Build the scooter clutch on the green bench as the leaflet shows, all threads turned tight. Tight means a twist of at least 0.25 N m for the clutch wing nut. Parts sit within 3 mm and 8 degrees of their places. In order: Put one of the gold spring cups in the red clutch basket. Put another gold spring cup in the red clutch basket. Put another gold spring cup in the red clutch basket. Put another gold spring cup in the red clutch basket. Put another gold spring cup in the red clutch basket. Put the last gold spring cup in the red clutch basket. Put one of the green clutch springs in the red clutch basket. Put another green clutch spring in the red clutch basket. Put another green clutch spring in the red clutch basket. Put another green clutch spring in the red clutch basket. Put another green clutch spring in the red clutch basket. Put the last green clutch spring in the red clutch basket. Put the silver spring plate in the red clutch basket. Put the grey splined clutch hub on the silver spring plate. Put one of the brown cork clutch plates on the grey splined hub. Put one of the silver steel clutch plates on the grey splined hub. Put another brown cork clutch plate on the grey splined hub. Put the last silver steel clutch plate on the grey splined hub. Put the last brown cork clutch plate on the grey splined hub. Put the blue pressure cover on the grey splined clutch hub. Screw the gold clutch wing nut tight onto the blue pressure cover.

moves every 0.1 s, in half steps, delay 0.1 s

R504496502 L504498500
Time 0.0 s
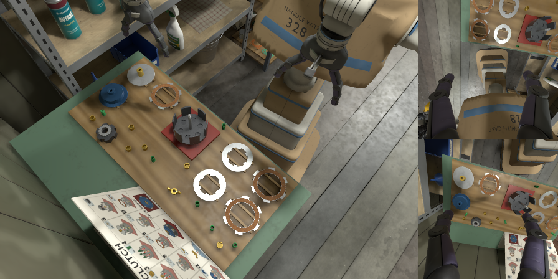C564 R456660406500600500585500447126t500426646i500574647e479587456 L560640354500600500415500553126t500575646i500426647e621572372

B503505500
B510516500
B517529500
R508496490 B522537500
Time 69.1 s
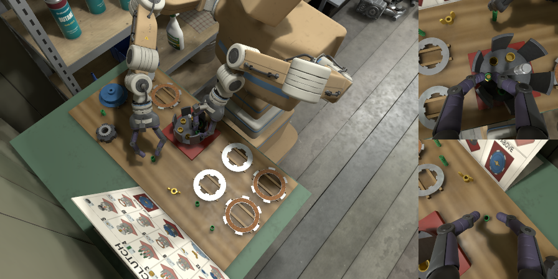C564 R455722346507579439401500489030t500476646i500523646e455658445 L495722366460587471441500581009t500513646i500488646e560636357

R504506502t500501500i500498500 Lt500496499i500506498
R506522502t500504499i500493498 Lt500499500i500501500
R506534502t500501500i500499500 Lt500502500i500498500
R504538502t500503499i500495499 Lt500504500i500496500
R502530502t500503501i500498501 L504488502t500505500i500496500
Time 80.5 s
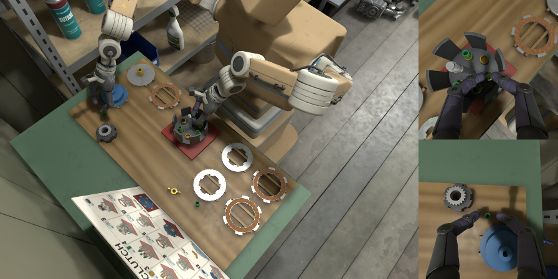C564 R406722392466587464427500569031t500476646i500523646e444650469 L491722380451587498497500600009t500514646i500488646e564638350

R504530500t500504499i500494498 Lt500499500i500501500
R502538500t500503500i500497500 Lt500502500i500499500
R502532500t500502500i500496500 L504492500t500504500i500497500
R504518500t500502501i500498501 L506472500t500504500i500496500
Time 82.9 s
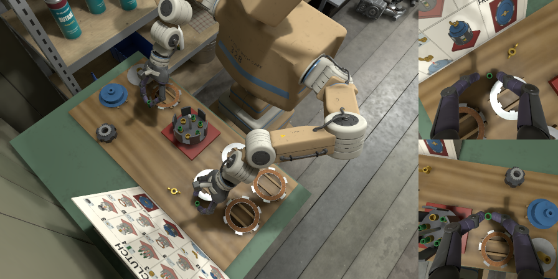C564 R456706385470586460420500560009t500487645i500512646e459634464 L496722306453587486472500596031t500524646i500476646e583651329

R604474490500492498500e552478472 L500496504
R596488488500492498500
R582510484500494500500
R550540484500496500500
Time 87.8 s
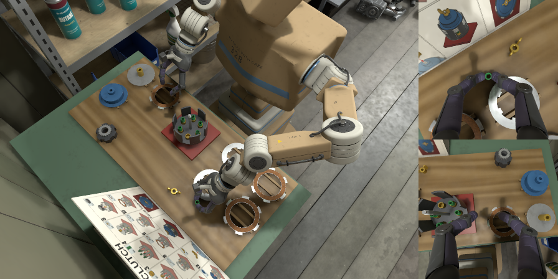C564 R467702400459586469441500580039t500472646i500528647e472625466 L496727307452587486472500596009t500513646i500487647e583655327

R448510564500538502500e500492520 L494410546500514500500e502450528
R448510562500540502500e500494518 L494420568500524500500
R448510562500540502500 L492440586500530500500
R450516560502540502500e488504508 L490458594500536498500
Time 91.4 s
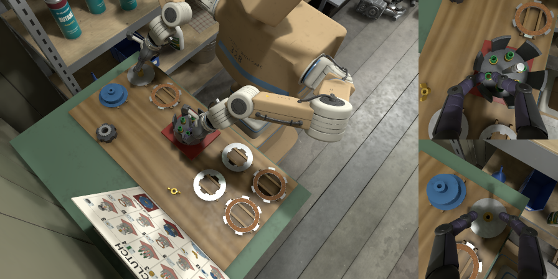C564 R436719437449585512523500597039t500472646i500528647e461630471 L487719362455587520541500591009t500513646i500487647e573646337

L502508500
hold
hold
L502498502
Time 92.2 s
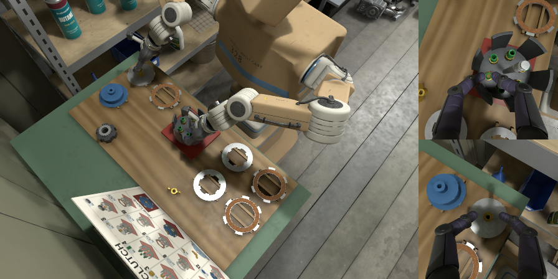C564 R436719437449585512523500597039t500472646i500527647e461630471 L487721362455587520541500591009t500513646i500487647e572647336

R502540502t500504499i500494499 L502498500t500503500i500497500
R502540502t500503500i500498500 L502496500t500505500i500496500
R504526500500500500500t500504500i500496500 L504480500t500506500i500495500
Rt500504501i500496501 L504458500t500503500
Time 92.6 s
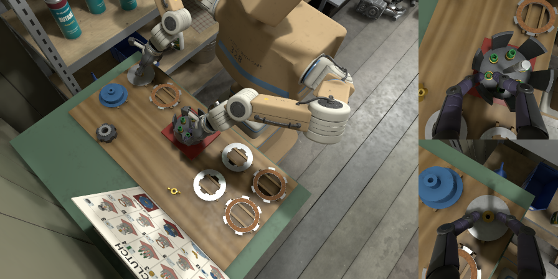C564 R436727437449585512523500597028t500477645i500522646e459633467 L487721362455587520541500591015t500516646i500485647e572647336

Rt500504500 L508434496
R502496502t500505500i500495500 L510420490
Rt500505500i500494500 L514416478500490500500
Rt500502499i500496498 L518422466500480500500
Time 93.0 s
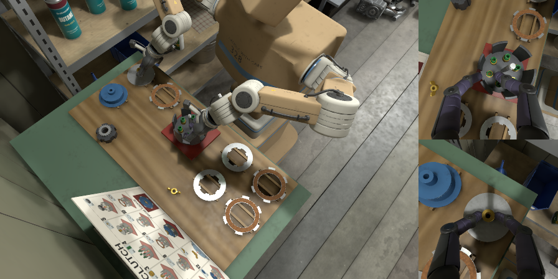C564 R437728437449585512523500597021t500481646i500518647e458634466 L488709361455587520541500591022t500520646i500481647e576642338

Rt500510496i500484493 L520440460500472500500
Rt500517492i500473487 L520458462500466500500
Rt500521490i500469484 L518472464500464500500
R502494500 L516480466500464500500
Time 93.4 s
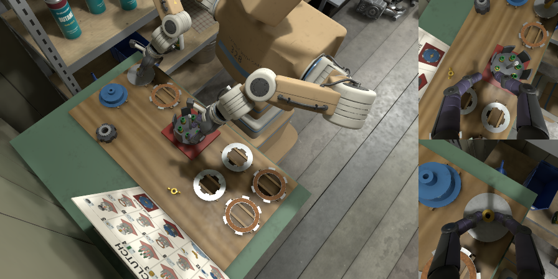C564 R436729437449585512523500597017t500483646i500516646e458634466 L492696353451587511522500597022t500520646i500481647e583636340

R506476496500498500500t500521490 L516484464500464500500
R512450488500494500500e526472512 L516486464498464500500e508486512
R528432470500484500500 L518488466498464500500
R542426454500472502500 L518490466498462500500
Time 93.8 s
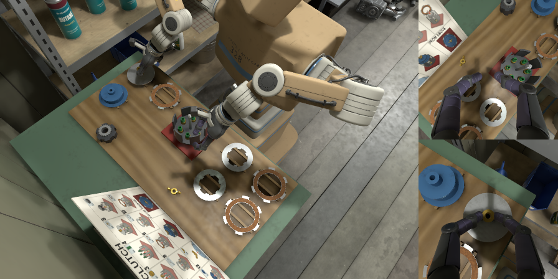C564 R437724435449585511521500598016t500483645i500516646e461632467 L494693344450587498496500600022t500520646i500481647e586634342

R550438444500464502500 L516494464500462500500
R552452442500462500500 L516496464500464500500
R550460442500460500500 L516500464500464500500
R550460444500460500500 L516504466498464500500
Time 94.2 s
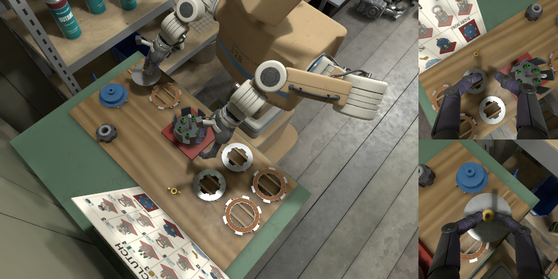C564 R447712424447585499498500600016t500483645i500516646e469625469 L498692336453587485469500595022t500520646i500481647e586632343

R548460444498462498500e526486500 L514506474498470500500
R548462444498462498500e524488500 L510506482498478500500
R548462446500462500500e522492498 L506504490500488500500
R548462446500462500500e518496496 L502500496500494500500
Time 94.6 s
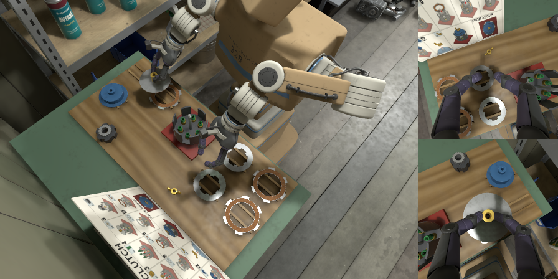C564 R457704411450585484469500595016t500483645i500516646e475622469 L501694330457587474449500586022t500520646i500481647e585632344

R548462444498460500500e516496496
R550460442498460500500e508500492 L502496502
R548464446498462500500e496508482
R546470446500462500500e496508480
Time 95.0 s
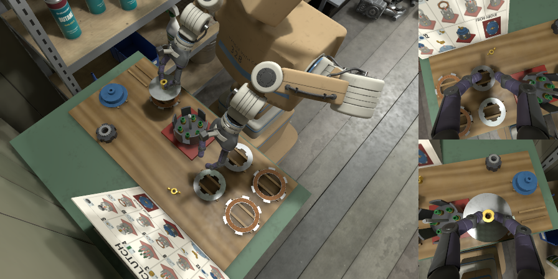C564 R468696398456585470443500582016t500483645i500516646e479621468 L501694329458587473447500585022t500520646i500481647e585632344

R546478442500460500500e504506480 L500498502
R548486442498462500500e500512474
R550498442498462500500e488522464
R546506444498462500500e488524462
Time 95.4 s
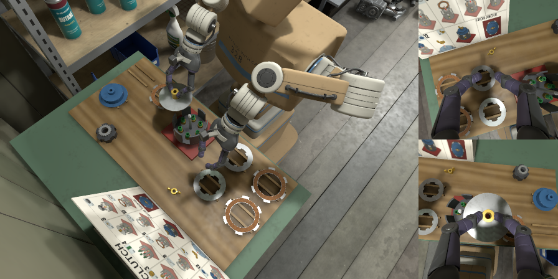C564 R478692385466585459422499563016t500483645i500516646e480623463 L501694329458587473447500585022t500520646i500481647e585632344

R540512452500466500500e494520468
R532512462498474498500e498514476
R520506480498484498500
R508500494
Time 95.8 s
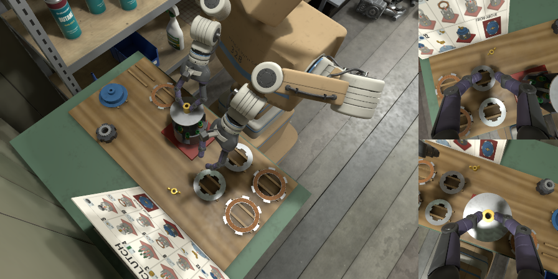C564 R487695374477585453410500543016t500483645i500516646e479626456 L501694329458587473447500585022t500520646i500481647e585632344

hold
R500496504
hold
hold
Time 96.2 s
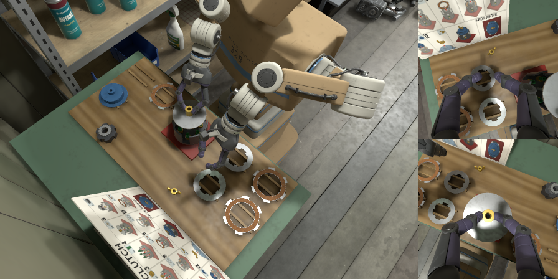C564 R488695373479585451408500540016t500483645i500516646e479627456 L501694329458587473447500585022t500520646i500481647e585632344

hold
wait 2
R500496504 L500496504
hold
hold
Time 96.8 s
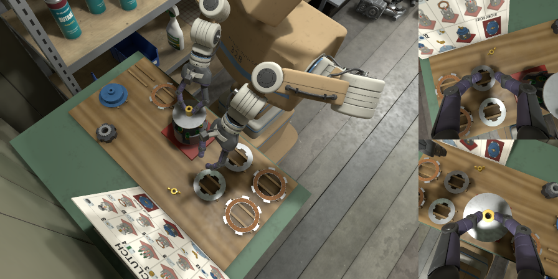C564 R488695373479585451408500540016t500483645i500516646e479627456 L501694329458587473447500585022t500520646i500481647e585632344

R500496504 L500498504
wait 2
R500496504498500502500
R502496504498500504500
R502500504
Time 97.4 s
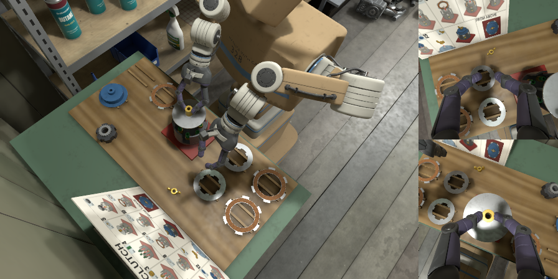C564 R488695373478584451408500540016t500483645i500516646e479627456 L501694329458587473447500585022t500520646i500481647e585632344

R502504502
R500508502498500500500
R500508502
R502508504
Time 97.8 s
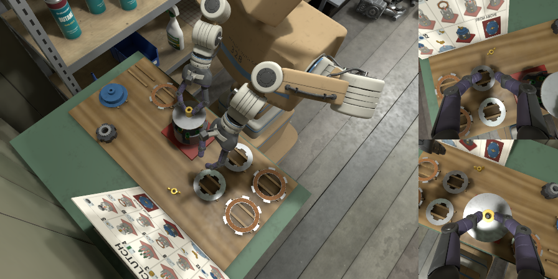C564 R488697373478584450408499540016t500483645i500516646e479627455 L501694329458587473447500585022t500520646i500481647e585632344

R502508504
R500504504
hold
hold
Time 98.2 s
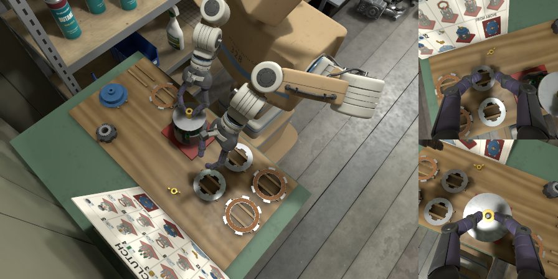C564 R488699373478584450408499540016t500483645i500516646e478628455 L501694329458587473447500585022t500520646i500481647e585632344

R502498502
R502508502
R500518504
R500528504
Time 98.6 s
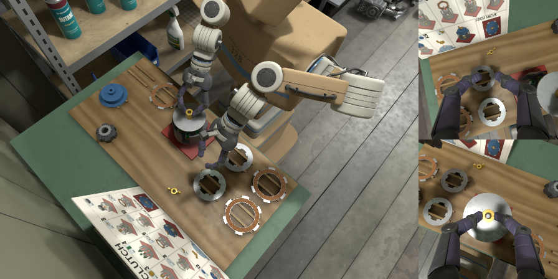C564 R488701373478584450408499540016t500483645i500516646e478628454 L501694329458587473447500585022t500520646i500481647e585632344

R500534504
R500538504
R502536504
R502530504
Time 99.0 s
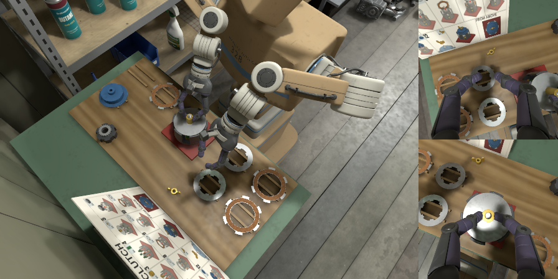C564 R488709373478584450408499540016t500483645i500516646e476631451 L501694329458587473447500585022t500520646i500481647e585632344

R500520504
R500510504
R500502504
hold
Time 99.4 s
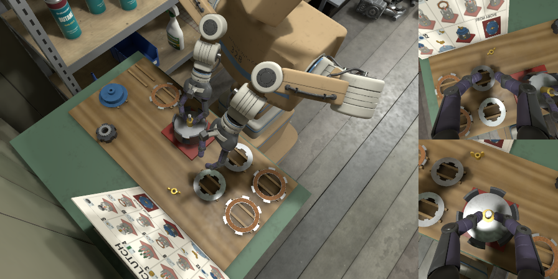C564 R488714373478584450408499540016t500483645i500516646e475633449 L501694329458587473447500585022t500520646i500481647e585632344

hold
R500498502t500511496i500484494
Rt500501500i500499500
Rt500498500i500502500
Rt500496500i500504500
Rt500494500i500506500
Rt500494500i500506500
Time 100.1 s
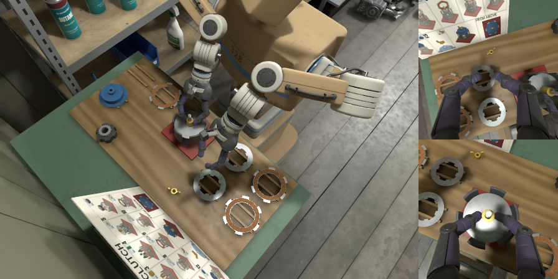C564 R488714373478584450408499540023t500480646i500519647e475633449 L501694329458587473447500585022t500520646i500481647e585632344

Rt500497500i500504500
hold
R500484502
R500460500
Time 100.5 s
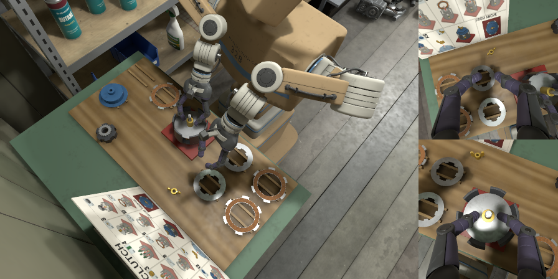C564 R488713373478584450408499540032t500475646i500524647e475633449 L501694329458587473447500585022t500520646i500481647e585632344

R486442496t500488500i500512500
R460434494500502498500t500476500i500524500
R432452496502506498500t500474500i500526500
R410484500502510498500t500483500
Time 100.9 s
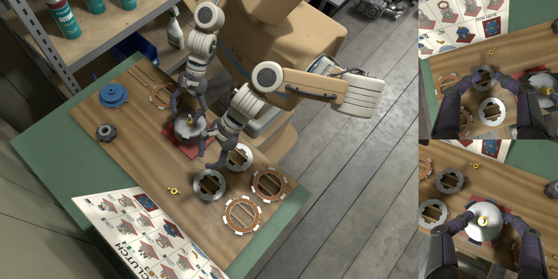C564 R482702371478584450409500541063t500459646i500539647e475630453 L501694329458587473447500585022t500520646i500481647e585632344

R400508502502512498500
R398516502502512500500
R396518502502512500500
R398518502502512500500
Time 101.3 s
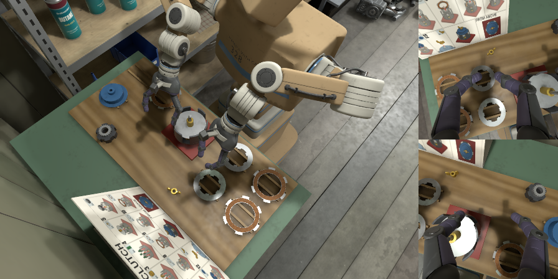C564 R461704371475585454413500548087t500448646i500552647e467633456 L501694329458587473447500585022t500520646i500481647e585632344

R400516502502514498500
R398518502502514498500
R400522502502512500500
R400528502502512500500
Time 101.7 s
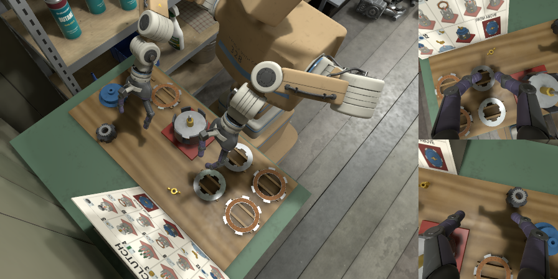C564 R439709371473587459417501556088t500447646i500552647e460639455 L501694329458587473447500585022t500520646i500481647e585632344

R404534500502512500500
R408542500502512500500
R422542500502512500500
R444536500500510500500e488554470
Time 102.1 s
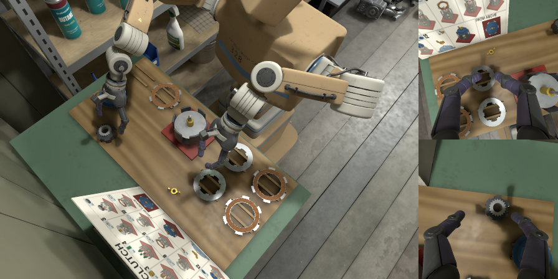C564 R418717371470588463423500563088t500447646i500552647e456647451 L501694329458587473447500585022t500520646i500481647e585632344

R466524500500506500500e490546478
R484512504
R498502502
hold
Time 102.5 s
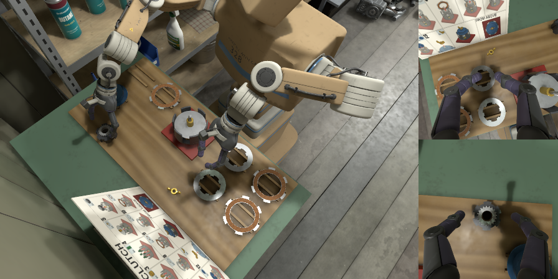C564 R411722371469588465425500566088t500447646i500552647e454655447 L501694329458587473447500585022t500520646i500481647e585632344

hold
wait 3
R504496502
hold
hold
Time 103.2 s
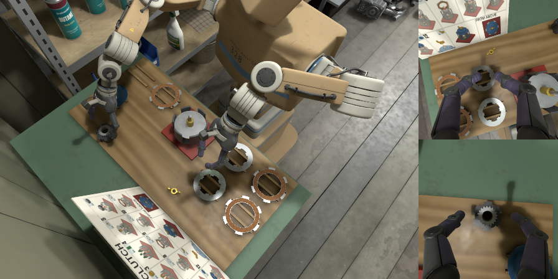C564 R412722371469588465425500566088t500447646i500552647e454655447 L501694329458587473447500585022t500520646i500481647e585632344

hold
R502520504t500504500i500497500
R504542504t500510500i500489500
R504552504t500504500i500497500
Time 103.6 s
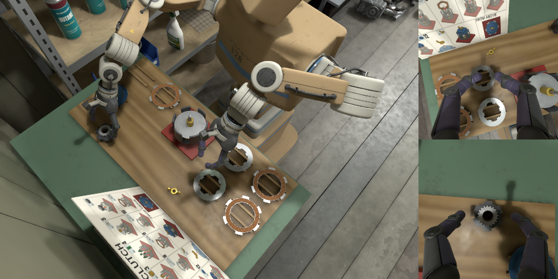C564 R412725371469588465425500566084t500450646i500550647e454656447 L501694329458587473447500585022t500520646i500481647e585632344

R504546502500502500500t500509500i500488500
R504528502t500497500i500503500
hold
hold
